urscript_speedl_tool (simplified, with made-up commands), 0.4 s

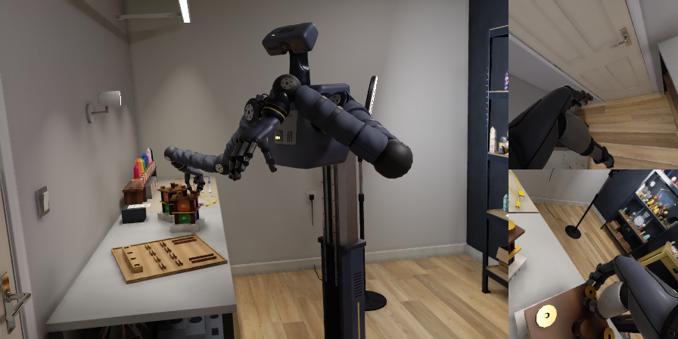R -316 446 2263, 1 100 1, 84 -2 54, 18, tips 15 30 124, 24 63 125, 6 64 125, -10 43 56, -22 42 51. L -13 189 1163, 0 100 0, 84 0 54, 96, tips 15 12 123, 21 -106 124, 4 -106 125, -13 -107 122, -28 -104 102. Base. Camera 625, -1 16 99, 100 6 0

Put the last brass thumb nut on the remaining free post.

right: speedl(in_tool([0.001, -0.001, -0.001, 0.01, -0.02, -0.08]), a=5)
right: rq_move(200)
right: set_thumb([-0.002, -0.031, 0.006])
right: set_index([0.002, 0.017, 0.003])
right: set_middle([0.000, 0.016, 0.003])
right: set_ring([0.000, 0.000, 0.000])
right: set_little([0.000, 0.000, 0.000])
left: speedl(in_tool([0.000, 0.000, 0.000, 0.00, 0.00, 0.00]), a=5)
left: rq_move(0)
left: set_thumb([0.000, 0.000, 0.000])
left: set_index([0.000, 0.000, 0.000])
left: set_middle([0.000, 0.000, 0.000])
left: set_ring([0.000, 0.000, 0.000])
left: set_little([0.000, 0.000, 0.000])
set_base([0.000, 0.000, 0.000])
